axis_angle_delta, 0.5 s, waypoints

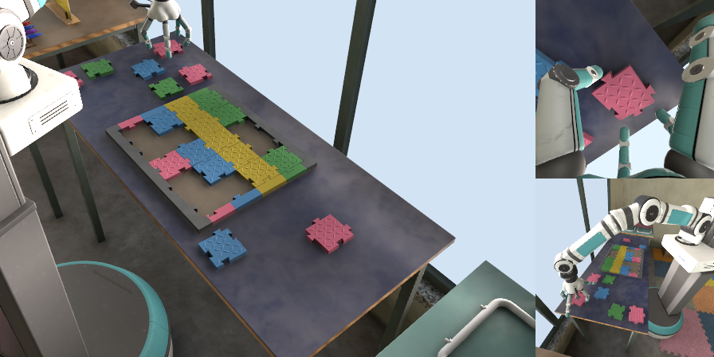R 787 147 36, 0 0 -100, 85 -53 0, 108, tips 0 -62 146, 113 -36 129, 36 50 146, -37 50 146, -113 -37 129. Base. Camera -422 -890 938, 63 33 -70, 49 -87 3

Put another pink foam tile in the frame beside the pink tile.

position: 0.0 0.0 -2.0; rotation: 0.91 0.39 0.16 0.1; gripper: 9.6; thumb: 0.0 0.6 0.0; index: 0.0 0.0 0.0; middle: -0.4 -0.5 0.0; ring: 0.5 -0.5 0.0; little: 0.1 0.1 0.0
base: 0.0 0.0 0.0
